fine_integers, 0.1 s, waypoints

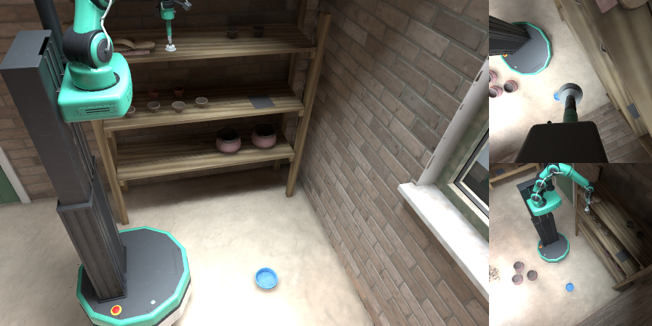R 315 386 1226, -1 -1 -100, 48 88 -1, 40. Camera 227 -1022 1847, 23 71 -67, 96 -26 5
31496,38641,122556,-7729,-30409,108,4000

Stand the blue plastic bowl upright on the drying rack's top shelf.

31577,38671,120988,-7740,-30437,95,4000
